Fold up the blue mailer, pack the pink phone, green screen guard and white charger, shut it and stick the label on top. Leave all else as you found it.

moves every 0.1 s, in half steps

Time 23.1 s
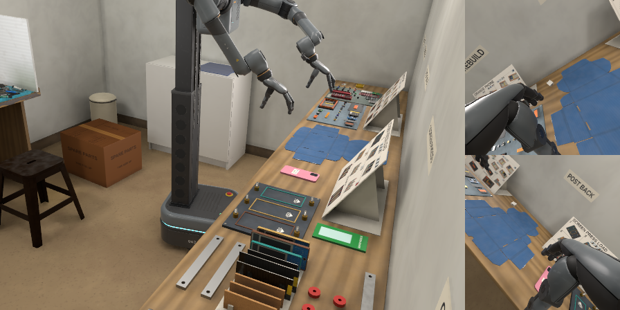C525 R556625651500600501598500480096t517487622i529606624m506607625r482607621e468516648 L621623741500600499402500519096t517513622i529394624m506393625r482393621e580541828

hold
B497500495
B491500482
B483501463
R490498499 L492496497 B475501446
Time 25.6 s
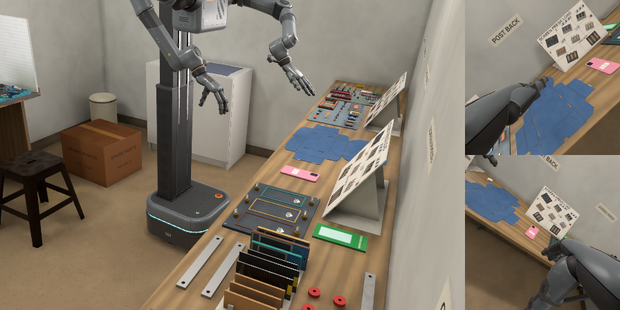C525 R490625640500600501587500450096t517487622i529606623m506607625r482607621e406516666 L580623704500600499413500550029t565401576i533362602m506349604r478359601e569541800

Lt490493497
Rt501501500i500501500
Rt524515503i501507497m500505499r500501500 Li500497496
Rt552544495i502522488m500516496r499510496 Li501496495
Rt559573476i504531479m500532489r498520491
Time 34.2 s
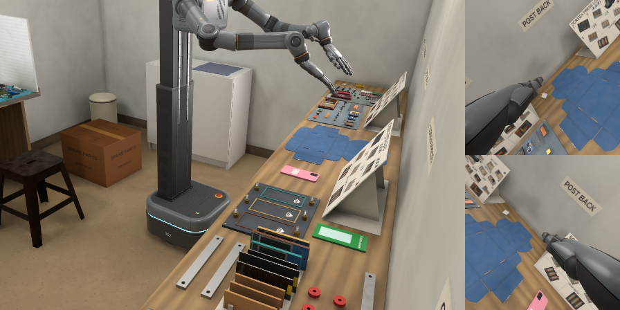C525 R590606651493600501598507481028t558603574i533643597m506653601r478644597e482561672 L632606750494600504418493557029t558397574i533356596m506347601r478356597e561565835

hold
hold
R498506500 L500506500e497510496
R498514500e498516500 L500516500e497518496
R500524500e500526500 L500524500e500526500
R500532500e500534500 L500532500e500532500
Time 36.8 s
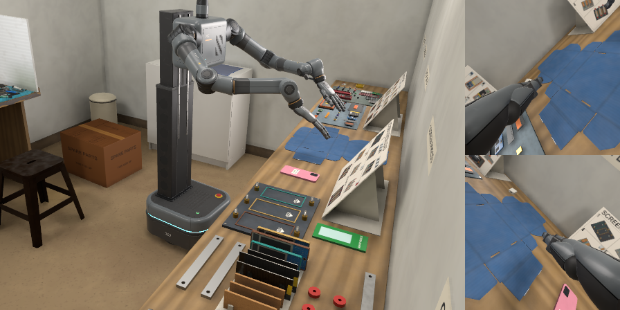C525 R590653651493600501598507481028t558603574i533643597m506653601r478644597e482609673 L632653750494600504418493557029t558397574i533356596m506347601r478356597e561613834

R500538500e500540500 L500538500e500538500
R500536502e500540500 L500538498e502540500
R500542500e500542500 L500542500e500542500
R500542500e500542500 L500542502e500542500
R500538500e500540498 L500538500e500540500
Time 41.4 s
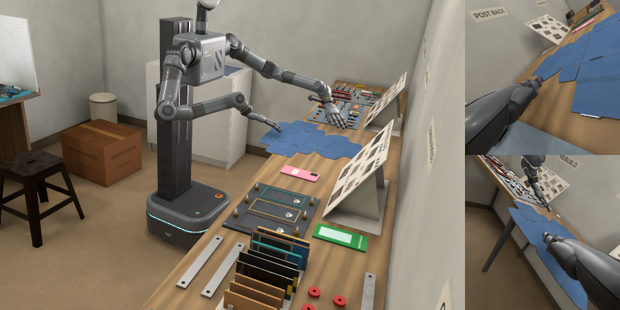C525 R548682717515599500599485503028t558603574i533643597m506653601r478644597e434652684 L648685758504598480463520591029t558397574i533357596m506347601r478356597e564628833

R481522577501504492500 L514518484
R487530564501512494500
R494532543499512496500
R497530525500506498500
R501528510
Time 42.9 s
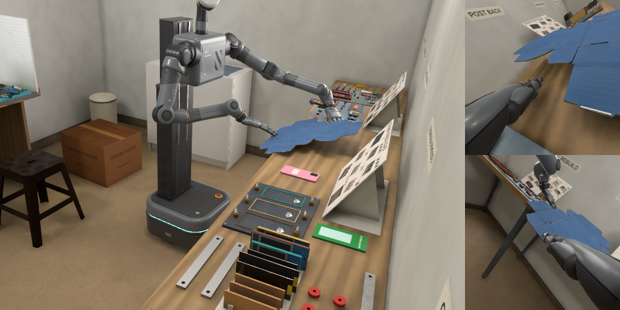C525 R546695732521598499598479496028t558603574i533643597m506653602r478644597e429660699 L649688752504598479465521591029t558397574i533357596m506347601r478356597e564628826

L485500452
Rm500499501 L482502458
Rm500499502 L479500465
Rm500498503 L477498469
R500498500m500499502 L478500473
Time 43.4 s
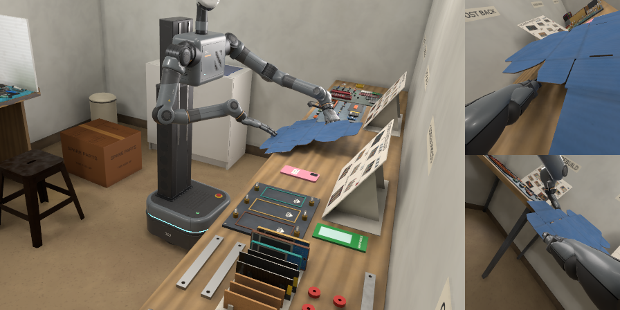C525 R546695732521598499598479496028t558603574i533643597m506653601r478644597e429660699 L644688741504598479465521591029t558397574i533357596m506347601r478356597e564629823

R498488500 L486500484
R496476501
R498468502m500500499
R504468501e515498490
R536466495500506502500e548504493
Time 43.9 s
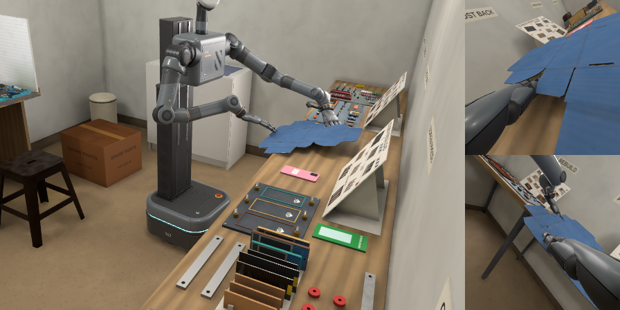C525 R546689732521598499598479496028t558603574i533643597m506652602r478644597e430659698 L642688739504598479465521591028t558397574i533357596m506347601r478356597e563630823

R571466488501510504500m500501499
R595468484501512506500
R599474484501512506500
R583490488501510504500
R559510492500510502500
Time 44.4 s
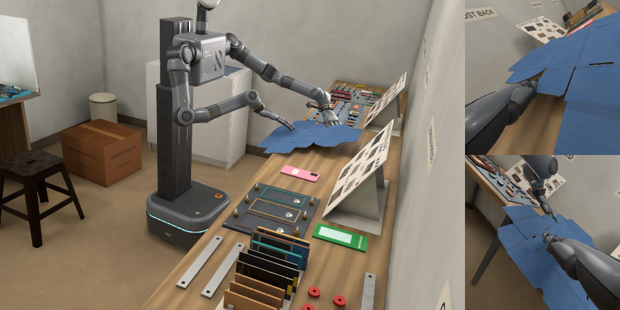C525 R568683729515599498598484486028t558603574i533643597m506653601r478644597e455660700 L642688739504598479465521591028t558397574i533357596m506347601r478356597e563630823

R536524495500508500500
R520532497
R506534499500502498500
R496536501
R492540501i500500499m500497504
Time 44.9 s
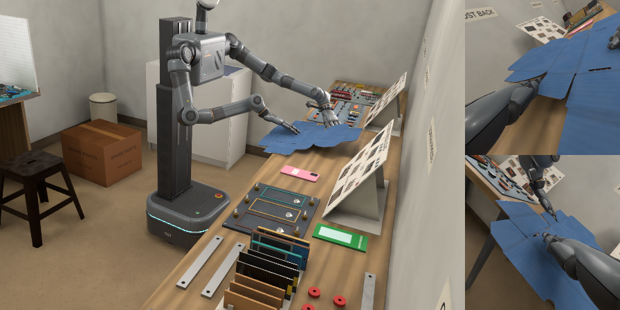C525 R573689728518598497597481482031t558603574i533644595m506657596r478646595e458661703 L642688739504598480464520591028t558397574i533358597m506347601r478356597e563630823

R492542501
R492536501501500510500m500495506r500496504
R494530501i499496505m500493509r501496505 Li500499499
Ri499495507
hold
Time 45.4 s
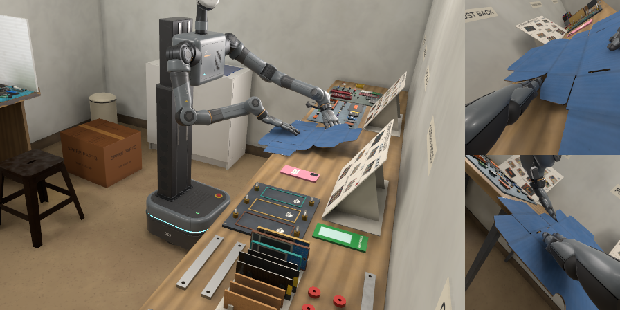C525 R573691728521598496596478481033t558603574i534647591m506659593r478649591e456662704 L642688739504598480465520591028t558397574i533357596m506347601r478356597e563630823

Ri499494508m500491511r501494507 L499498496i500499499
Ri499495507m500490512r501493508 L486498490495506507500i500499499
Ri499494508m500489513r501493509 L474498486492512513500i500500499
Ri499492509m500488514r501493509 L467496484490514518500i500501500
Ri499492509m500488514r501493509 L466492487489516520500i500501501
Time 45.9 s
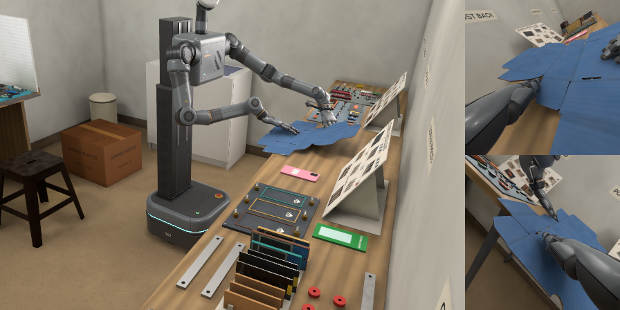C525 R573691728522597496596477481032t558603574i534645594m506658595r478647593e456662704 L637687737495597475468522592026t552395574i533357596m506347601r478356597e563630822

Rm500488514r501490511 L467484495487518520500
Rm500487514r501491510 L468478503485518520500t508503500i500501501
Ri499493507m500487514 L467478507485518520500i500500501
Ri499493507m500486515r501492509 L465480511486518518500t510503499
Rm500485515r501492508 L465482513490516516500t510503499
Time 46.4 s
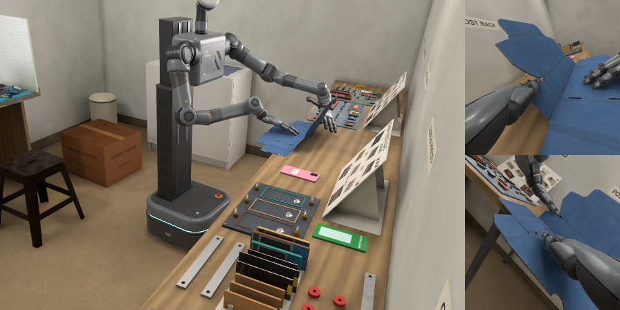C525 R574690728523597495595477481029t558603574i533643596m506655599r478644597e456662704 L628682738474590466478529593027t554395574i533357596m506347601r478356597e563629822

Rm500485515r501493507 L468482515494514515500t510504499
Ri499494507r501492508 L470482516498516514500t510504499i500500499
Rr501494506 L469486521502516514500i500499499
L469490521505514509500t509503499i500500499
Ri499495505m500485514 L469492521509512505500t509503499
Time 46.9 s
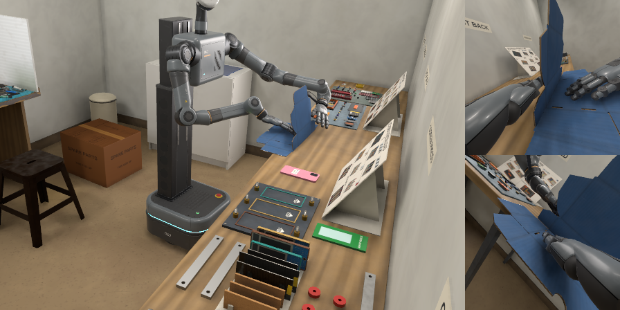C525 R573690728523597495595476481028t558603574i533642597m506653601r478643599e456662704 L618677743459586469487527595030t561398573i533356596m506347601r478356597e563630826

Rr501495505 L469492523514510500500t506502500i500501501e500496540
L469490521519508493500t503501500
L471494520523504489500t501501500
Rr501496504 L473494520526504484500t500500501
Ri499496504 L473496520530504482500t497499501
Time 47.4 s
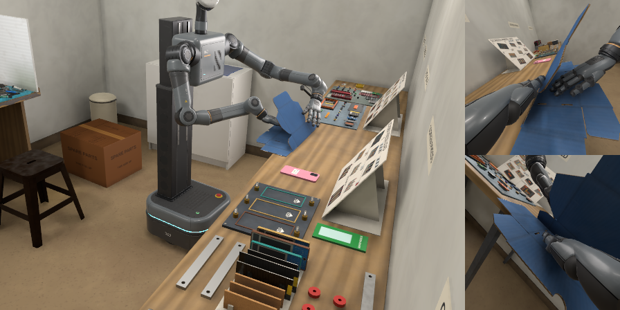C525 R573690728523597495595477481028t558603574i533642597m506653601r478643598e456662704 L609674749464593489493509599031t564399573i533357597m506347601r478356597e562628838

L474496516528504482500
L483500508517502490500t497499500
Rr500496504 Lt498500500
hold
Rr500497504 L504504499500502500500
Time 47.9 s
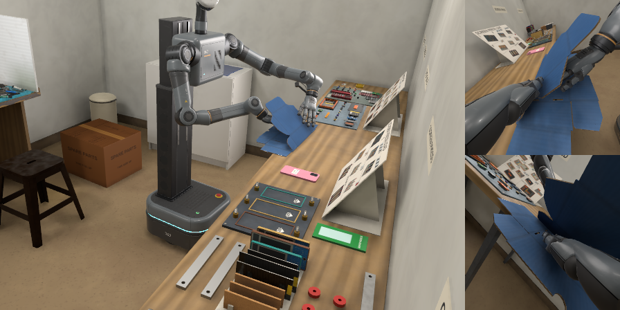C525 R573690728523597495595477481028t558603574i533642597m506654601r478643598e456662704 L606673752472596501494497600029t560398574i533357597m506347601r478356597e562626842

Ri499496504m500484515 Lt502501500
Rr500497503 Lt503501500
Rr500497503 L506504497498500500500
Ri499496505r500496503 L517508490489502508500
Rr500497503 L530510482476502518500
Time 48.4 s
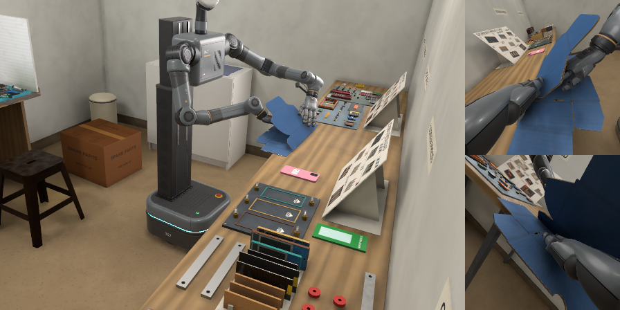C525 R573690728523597495595477481028t558603574i533642597m506654600r478644598e456662704 L607674751470595498496500600030t561398574i533357597m506347601r478356597e562626841

L539512474471502520500t500499500
Ri499496504m500483516 L540514472470500518500t498499500
L548516467471494512500
L555522462475488506500t496498500
Ri499497504r500498503 L559528461485482492500
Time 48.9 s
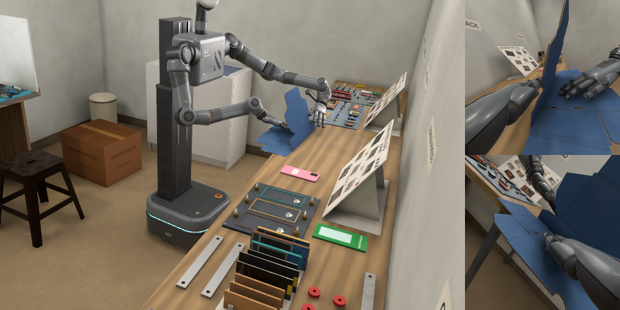C525 R573690728523597495595477481028t558603574i533642597m506654600r478644597e456662704 L617677742458586472491527596029t559397574i533357597m506347601r478356597e564628824

Rm500482516 L560528469495480482500t496499500
L555514504
Rr500498502 L546500540503502493500t498500501
Ri500498503 L541492559507508495500
R496532499505498518500m500482517 L535486564510506497500t502501500
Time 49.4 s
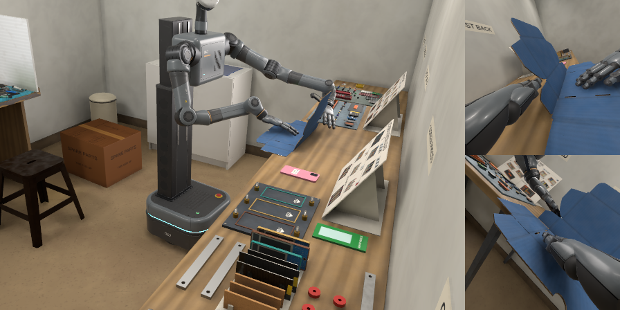C525 R573690728523597495595477481028t558603574i533643597m506654600r478644598e456662704 L629679744467589468487529595028t555396574i533357597m506347601r478356597e567622815

R501532494505494518500m500481517 L530480568511504492500t502500500
R507530489503490518500i499496504 L523474574512502488500e501500577
R510532484503490518500i500497503 L519474574514500488500e496500587
R514532484503490520500i500498501 L518476566512500488500
R514522484i500498502 L514486538507500493500
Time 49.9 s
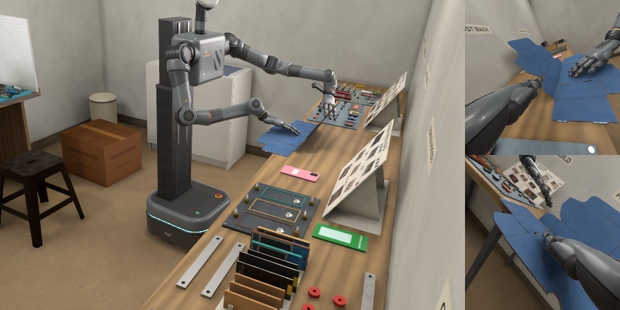C525 R575690727524597496596476488027t558603574i533642597m506652602r478643598e457660701 L635671766477595480492519598028t558397574i533357597m506347601r478356597e568620831

R512510486505498520500r500499500e532484481 L508498511
R510500488m500483515r500500499e532486483
R507492491i500501499m500486513r500502498
R493482497i500502497
R482476503m500489509
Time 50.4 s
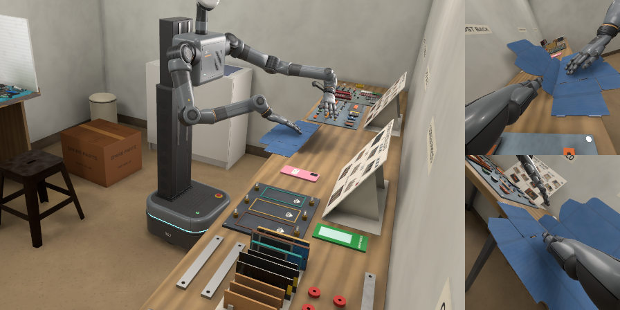C525 R577686725519598498598481489022t558603574i533641598m506643612r478644597e461659698 L637671768477596481492518598028t558397574i533357597m506347601r478356597e567620833

R484482502501500508500i500502498m500493506
Rm500497502
R498498500m500501499 L500500500
Rm500504496
Rm500506495
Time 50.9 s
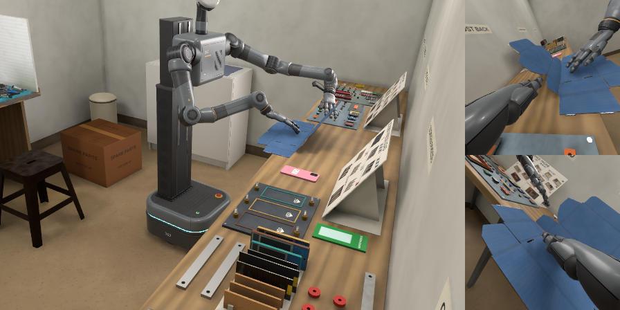C525 R575683726516599498598484489021t558603574i533643596m506638615r478644597e461658698 L637671767477595481492518598028t558397574i533357597m506347601r478356597e568620833

Rm500510491 Lt511508504i500505505m500508507r500501502
Rm500510491 Lt522530519i498515515m500540522r502518514
Rm500509491 Lt516560537i497524521m500588511r507570520
Rm500506494 Lt484584545i497531521m500596474r509598488
Lt446588533m500568456r506581454
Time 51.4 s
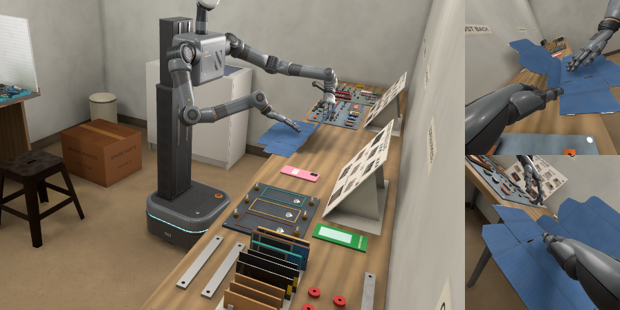C525 R575683726515599498598484489028t558603574i533643596m506652603r478644597e461658698 L637671767477596481492518598027t576449608i531380617m506430616r485422617e568620833

Lt447562515i498515507
Lt461534500
Lt484514496m500502493r500500493
Lt492506498m500500495r500500498
Lt496503499m500500496
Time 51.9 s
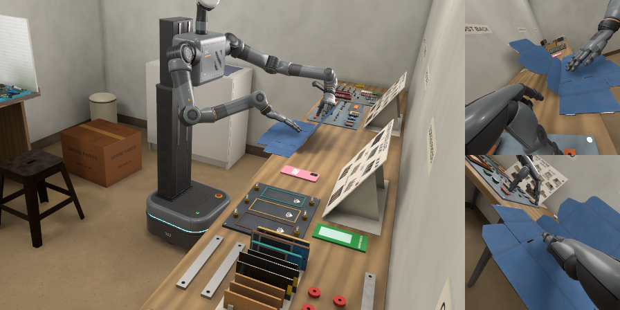C525 R575683726515599498598484489028t558603574i533643596m506653602r478644597e461658698 L637671767477596481492518598069t520511622i529395624m506456578r487460568e567620833

hold
Lt499497501i500502501
R479496497501492504500 L479488491t500488502i499511502
R448490491499478508500 L442468478i499516501
R428484488498470512500 L417456467502502498500t500490500
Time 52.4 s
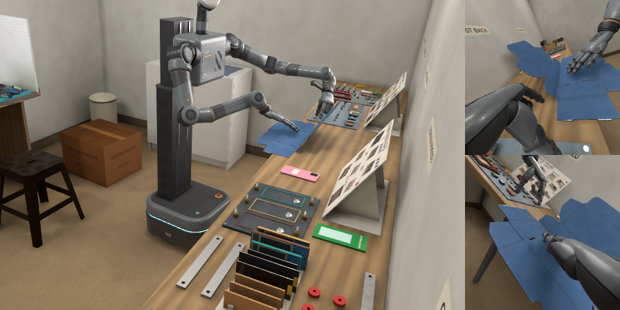C525 R570682725513599499599487497028t558603574i533643596m506653602r478644597e457657694 L632668765477596481492517598057t517504624i528405626m506456575r487460567e565622839

R421480487498466514500 L411456456501504494500t500497500i500502500
R425480484498464514500 L424468446502508488500t499496500i500501500
R429482484498464516500 L441482438503514477500i500504500r500500499
R431482484498466516500 L450492430504520471500t500491501i499512500m500500498r500500498
R433484483498466516500 L451492428506520469500t500498500i500501500m500500499r500500499e508498483
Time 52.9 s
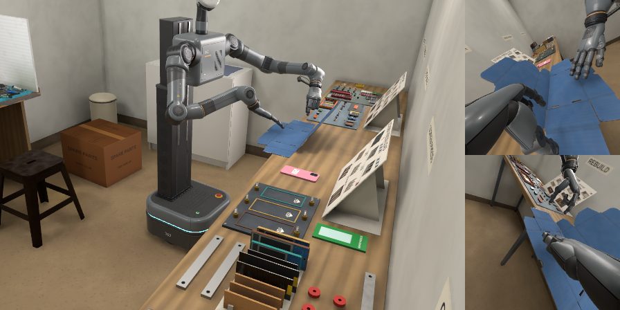C525 R550677721500600499596500529028t558603574i533643596m506653602r478644597e446650680 L613661751492599486504514599045t517497624i527414625m506456575r487460566e562623847

R431492486499466510500 L451492428508520469500t500491500i499506500m500500499r500500499e511494478
R429504484504466499500 L454494430507520467500t500502499i501495499m500500501r500500501
R429516484509468491500 L455504428506518471500i500496500
R429526486510470486500 L455512424505516477500
R440542490512476482500 L458526417504514485500
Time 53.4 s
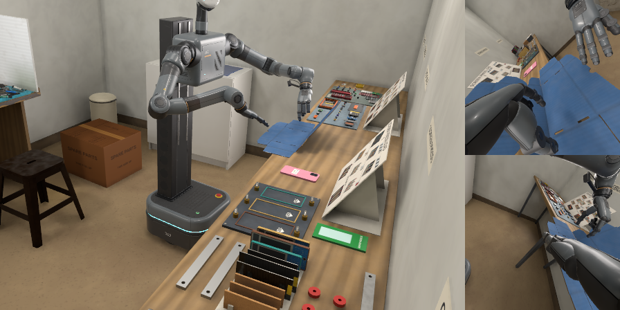C525 R531679717503600502582496557028t558603574i533643596m506653602r478644597e426640673 L602661731517598492524504597045t517495623i527412625m506456575r487460567e565624838

R459562494515482478500 L463540412503512493500
R477582497519492475500 L469550422504508497500
R494594499523500475500 L478554443502506498500
R511580494519504477500 L487550467
R528546482510504486500 L496544488500502500500
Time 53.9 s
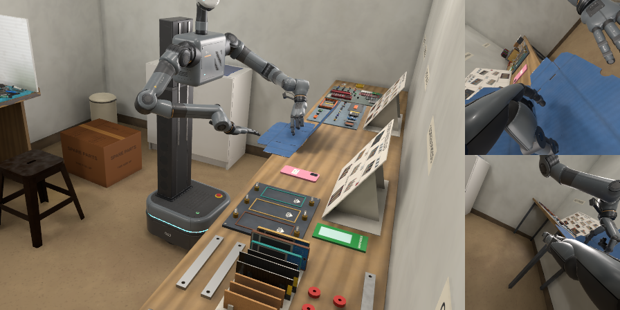C525 R527700716525595520575468558028t558603574i533643596m506653602r478644597e414638677 L594674713520598493531500595046t517496623i527411625m506456575r487460567e564629822

R536516471 L500538500
R540502466 L500530502
R532498471 L500530502
R518498483500500500500
Li500499500
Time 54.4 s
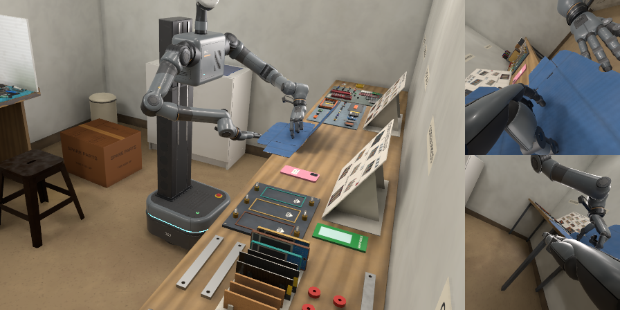C525 R534701710527594521574466558028t558603574i533643596m506653602r478644597e421639675 L594677712520598490532503595046t517496623i527412625m506456575r487460567e563630821

hold
R502502498
R504494497 Li500498500
R506478499502502498500
R508468501503504495500
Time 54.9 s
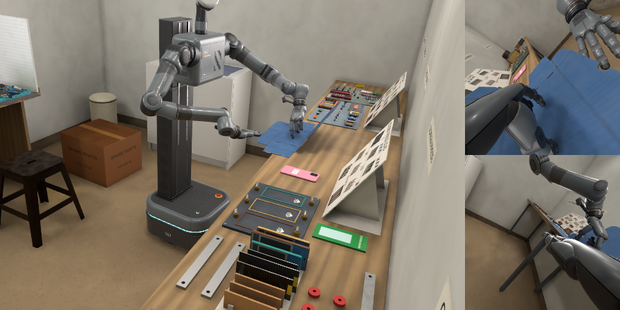C525 R535698710528594521574465557028t558603574i533643596m506653602r478643598e420639675 L594677712520598491532503595046t517497623i527413625m506456575r487460567e563630821

R510464501504506497500 Lt500499501
R512462500502508500500 Li500497501
R512458498498508502500
R514460498497510505500
R520462497497512505500 Lt500499500i500496500
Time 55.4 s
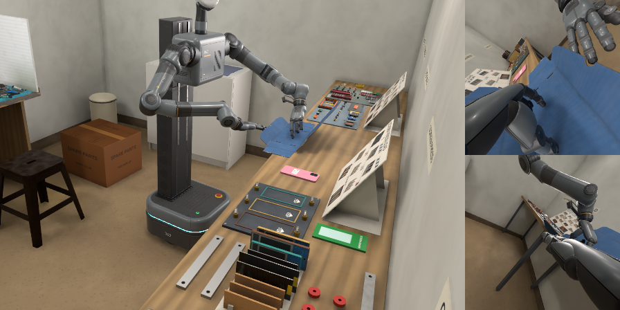C525 R537688710527595518580467551028t558603574i533643596m506653602r478641601e419638675 L594677712520598491532503595045t517496624i527413625m506456575r487460567e563630821

R524464497497512505500 Li500501500
R528466496495512507500 Lt500494500i499507500m500500498r500500498
R532468495493516511500 Lt500489500i499512499m500500497r500500497
R534470495491520520500r499506493 Li499510500
R534470495489524524500r499507491 Lt501493500i499507500m500500497r500500497
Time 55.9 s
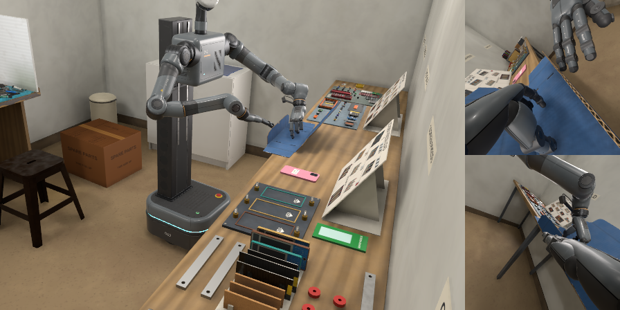C525 R542680710519598510588479542028t558603574i533643596m506653602r479638603e426644677 L594677712520598491532503595040t515492624i527415625m506456572r487460564e563630821

R536474497490526526500r499508491 Lt502497500i500503500m500500497r500500497
R534482499490526528500r499509490 Lt502500500i500501500m500500497
R535488501490526530500r499508491 L503528508t501502500m500500497r500499497
R529494502493522525500r499507491 Li500500501m500500499r500499499
R520496501496514517500 Lt501504500i500499501m500500501r500500501
